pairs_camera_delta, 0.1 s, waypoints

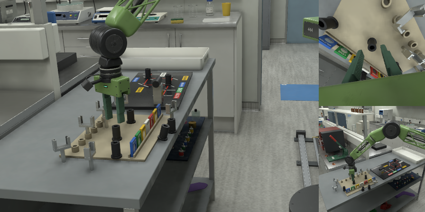R -135 43 1384, 5 95 32, -73 -18 66, 45. Base. Camera 546, -6 -95 -32

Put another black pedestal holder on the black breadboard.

position x=+0 y=+4 z=+1 rotation rx=-0.2 ry=-0.1 rz=+0.2 | base forward=+0 left=+0 turn_left=+0.0
